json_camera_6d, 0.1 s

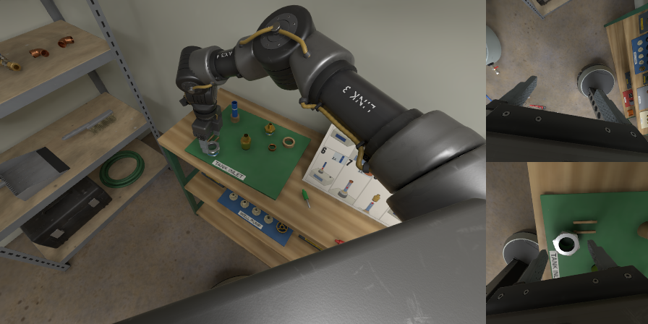R -110 -73 750, 0 57 82, 35 -77 54, 76. L -601 101 249, 0 57 82, 95 -24 17, 110. Base. Camera 642, 0 -57 -82
{"right": {"position": [-0.110, -0.073, 0.750], "rotation": [-0.936, -0.291, 0.200, 0.353, -0.767, 0.536], "gripper": 0.076}, "left": {"position": [-0.601, 0.101, 0.249], "rotation": [-0.297, -0.782, 0.548, 0.955, -0.244, 0.170], "gripper": 0.110}, "base": [0.000, 0.000, 0.000]}

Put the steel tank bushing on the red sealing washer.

{"right": {"position": [-0.110, -0.065, 0.761], "rotation": [-0.943, -0.274, 0.188, 0.333, -0.773, 0.540], "gripper": 0.076}, "left": {"position": [-0.601, 0.101, 0.249], "rotation": [-0.297, -0.782, 0.548, 0.955, -0.243, 0.170], "gripper": 0.110}, "base": [0.000, 0.000, 0.000]}
